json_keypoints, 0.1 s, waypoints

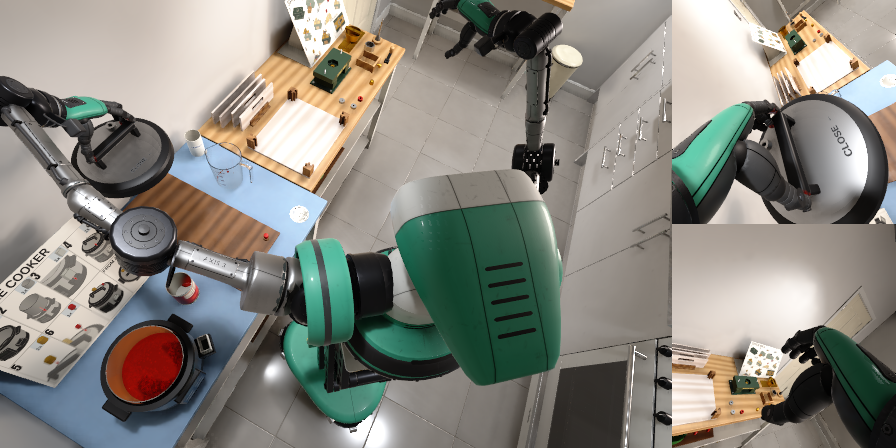R 521 -146 1504, 47 18 -86, 81 30 51, 77, tips 15 1 124, 21 92 126, 4 93 125, -13 93 121, -27 93 108. L 441 619 1298, 0 0 -100, -83 55 0, 96, tips 15 13 122, 24 -119 117, 4 -105 122, -12 -109 121, -29 -106 101. Base. Camera -162 290 1986, 43 -19 -88, -18 -98 13
{"right": {"points": [464.2, -167.8, 1607.5, 482.3, -161.1, 1479.6, 560.1, -131.7, 1528.5], "thumb": [14.6, 1.0, 124.5], "index": [21.2, 92.4, 125.5], "middle": [4.4, 92.7, 125.5], "ring": [-12.6, 92.7, 121.5], "little": [-27.5, 92.7, 107.9]}, "left": {"points": [441.7, 619.6, 1418.4, 392.9, 651.3, 1298.5, 489.8, 587.4, 1298.4], "thumb": [15.2, 13.5, 122.1], "index": [24.1, -118.9, 117.4], "middle": [4.4, -105.5, 122.1], "ring": [-12.5, -108.5, 120.6], "little": [-28.6, -106.3, 101.0]}, "base": [0.0, 0.0, 0.000]}

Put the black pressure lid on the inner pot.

{"right": {"points": [461.9, -168.0, 1608.8, 480.4, -161.3, 1481.1, 557.7, -132.1, 1529.9], "thumb": [14.7, 1.1, 124.5], "index": [21.2, 92.1, 125.5], "ring": [-12.5, 92.1, 122.0], "little": [-28.2, 93.6, 107.4]}, "left": {"points": [363.5, 647.4, 1389.4, 308.2, 664.5, 1269.3, 418.5, 628.5, 1269.5], "thumb": [16.2, -18.5, 124.1], "index": [17.0, -72.9, 125.4], "middle": [11.4, -103.5, 122.1], "ring": [-12.5, -108.3, 120.8], "little": [-28.5, -106.4, 100.9]}, "base": [0.0, -0.1, 0.000]}
